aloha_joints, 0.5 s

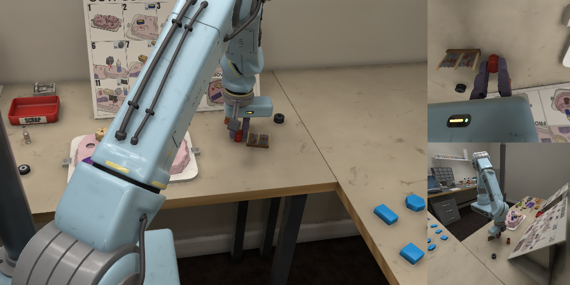R joints -50 48 12 93 -27 47 -28, 358 477 24, 0 0 -100, -100 8 0, 17. Torso joints 506. Camera 134 -321 631, 17 77 -61, 98 -18 4
[-0.874, 0.845, 0.215, 1.620, -0.464, 0.815, -0.488, 0.23, 0.506]

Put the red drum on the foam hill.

[-0.872, 0.820, 0.220, 1.617, -0.466, 0.848, -0.501, 0.18, 0.506]
